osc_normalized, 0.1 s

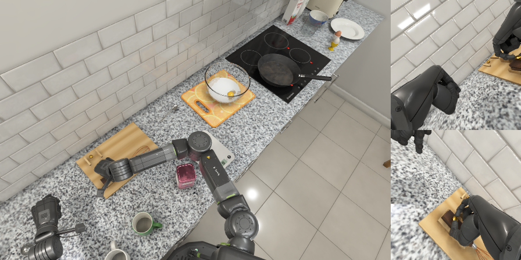R 589 -279 48, 0 0 -100, 98 -19 0, 3, tips 18 34 106, 19 59 108, 6 45 62, -10 42 56, -22 42 51. L 699 -115 100, 34 -37 -87, -59 63 -50, 0, tips 21 -44 80, 17 -47 124, 6 -44 75, -10 -40 66, -22 -38 60. Base. Camera 211 -42 1046, 8 -52 -85, -95 -30 10

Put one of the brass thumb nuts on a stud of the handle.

[-0.003, 0.002, 0.000, -0.006, -0.005, -0.291, 1.00, 0.000, 0.000, 0.000, 0.000, 0.000, 0.000, 0.000, 0.000, 0.000, 0.000, 0.000, 0.000, 0.000, 0.000, 0.000, 0.000, 0.000, 0.000, 0.000, 0.000, 0.000, 1.00, 0.000, 0.000, 0.000, 0.000, 0.000, 0.000, 0.000, 0.000, 0.000, 0.000, 0.000, 0.000, 0.000, 0.000, 0.000, 0.000, 0.000, 0.000]
